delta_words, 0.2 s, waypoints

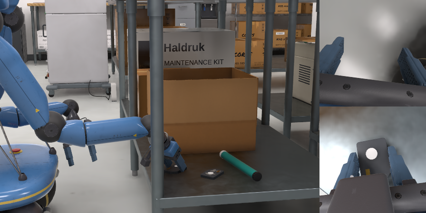R 53 550 1585, 39 78 49, 78 0 -62, 52. L -314 596 1782, 27 88 -39, -78 -3 -62, 94. Camera 800, 0 21 98, 100 1 0

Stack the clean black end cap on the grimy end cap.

R right 3 up 16 near 1 cw 1 close 9 L right 0
